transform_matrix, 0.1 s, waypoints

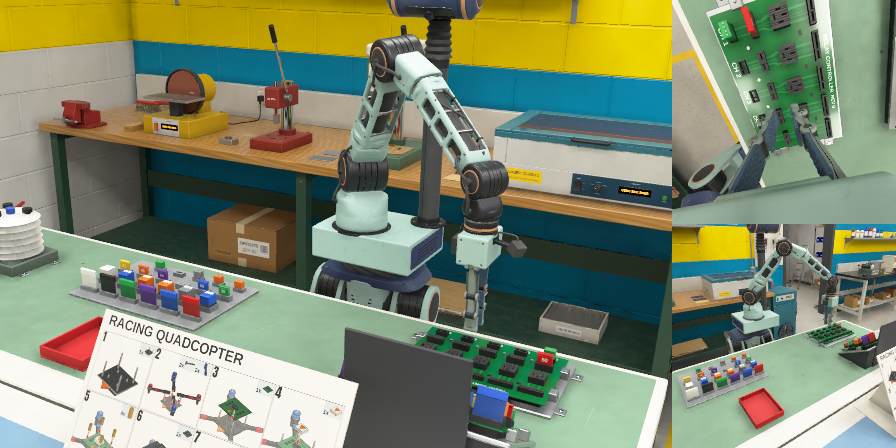R 327 409 105, 0 1 -100, 100 1 0, 23. Base. Camera 1628 828 744, -83 -47 -32, -50 87 2
matrix: -0.015 1.000 -0.001 0.327 1.000 0.015 0.008 0.409 0.008 -0.001 -1.000 0.105; gripper: 0.023
base: 0.000 0.000 0.000

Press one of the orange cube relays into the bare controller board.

matrix: -0.011 1.000 -0.007 0.331 1.000 0.011 0.006 0.380 0.007 -0.007 -1.000 0.105; gripper: 0.042
